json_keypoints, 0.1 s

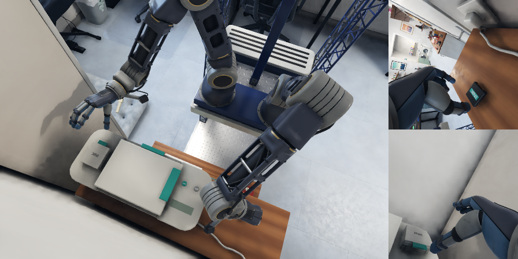R 621 -399 214, 85 0 -53, 50 -34 80, 81, tips 13 -10 103, 18 89 104, 3 90 105, -11 90 102. L 652 120 73, -24 1 -97, -3 -100 0, 35, tips 12 -7 104, 13 -72 106, 5 -37 63, -9 -34 55. Camera 773 -25 838, -38 -14 -91, -39 92 2
{"right": {"points": [519.4, -399.3, 277.9, 596.3, -382.3, 174.3, 646.2, -416.5, 254.7], "thumb": [12.5, -10.4, 103.3], "index": [17.8, 89.0, 104.3], "middle": [3.3, 89.6, 105.3], "ring": [-10.5, 89.9, 102.2]}, "left": {"points": [680.5, 119.0, 189.0, 650.9, 92.8, 72.5, 652.6, 147.6, 72.6], "thumb": [12.4, -6.8, 104.4], "index": [13.0, -71.6, 105.7], "middle": [5.3, -36.9, 62.5], "ring": [-8.7, -34.1, 55.0]}}

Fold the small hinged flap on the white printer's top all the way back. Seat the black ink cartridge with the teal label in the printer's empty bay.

{"right": {"points": [529.0, -398.0, 262.3, 605.9, -380.9, 158.8, 655.9, -415.1, 239.1]}, "left": {"points": [675.9, 119.3, 163.3, 646.2, 93.2, 46.8, 648.0, 147.9, 46.9], "thumb": [12.8, -7.4, 105.0], "index": [13.0, -71.8, 105.7], "middle": [5.3, -36.9, 62.6], "ring": [-8.7, -34.1, 55.1]}}
